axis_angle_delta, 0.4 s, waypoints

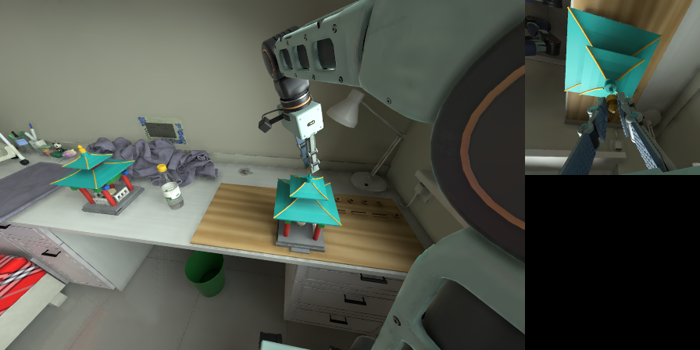R 448 76 316, 18 -32 -93, 86 50 -1, 18. Base. Camera 6 148 589, 79 12 -59, 15 -99 0

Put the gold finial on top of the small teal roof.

position: 0.1 -0.1 -2.4; rotation: -0.15 -0.99 0.03 0.4; gripper: 0.0
base: 0.0 0.0 0.0
